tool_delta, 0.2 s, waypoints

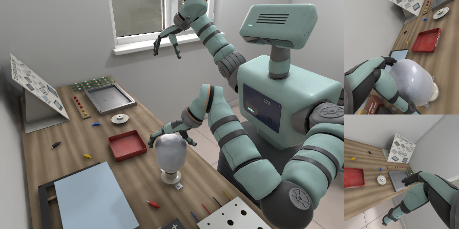R -19 233 781, 0 100 0, -91 0 42, 81, tips 13 -10 103, 18 89 104, 3 90 105. L 2 440 496, 0 100 0, 100 0 -2, 81, tips 13 28 92, 18 -107 93, 3 -107 94. Base. Camera 591, 0 54 84, 100 0 0

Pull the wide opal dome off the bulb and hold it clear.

L500498501t500493505i500505503m500503501 B500500500
